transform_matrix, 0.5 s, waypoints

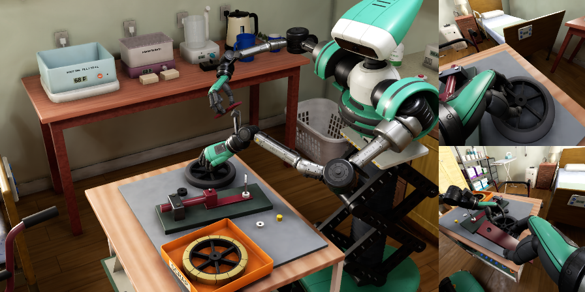R 468 -312 195, -19 61 -77, 95 30 1, 30, tips 16 23 124, 24 69 125, 6 69 125, -10 43 56, -22 42 51. L 588 -138 80, -2 -50 -87, -100 5 0, 32, tips 15 -14 125, 15 -79 125, 6 -44 74, -10 -40 66, -22 -39 60. Base. Camera 1032 1345 1053, -26 -82 -50, -95 32 -2
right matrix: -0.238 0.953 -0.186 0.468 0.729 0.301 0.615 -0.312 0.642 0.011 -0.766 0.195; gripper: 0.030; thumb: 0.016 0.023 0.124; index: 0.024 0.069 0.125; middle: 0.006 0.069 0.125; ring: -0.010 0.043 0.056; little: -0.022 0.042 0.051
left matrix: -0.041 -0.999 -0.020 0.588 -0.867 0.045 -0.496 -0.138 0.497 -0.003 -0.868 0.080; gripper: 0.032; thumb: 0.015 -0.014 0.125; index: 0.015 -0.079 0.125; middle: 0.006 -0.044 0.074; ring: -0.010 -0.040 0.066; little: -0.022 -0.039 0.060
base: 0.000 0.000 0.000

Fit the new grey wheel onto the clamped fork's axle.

right gripper: 0.016; thumb: 0.019 0.046 0.117; index: 0.022 0.056 0.122; middle: 0.006 0.059 0.121; ring: -0.011 0.042 0.056; little: -0.021 0.041 0.052
left matrix: -0.049 -0.999 -0.023 0.587 -0.866 0.054 -0.497 -0.138 0.497 -0.005 -0.867 0.075; thumb: 0.015 -0.015 0.124; index: 0.015 -0.080 0.126; middle: 0.006 -0.043 0.075; little: -0.021 -0.038 0.060
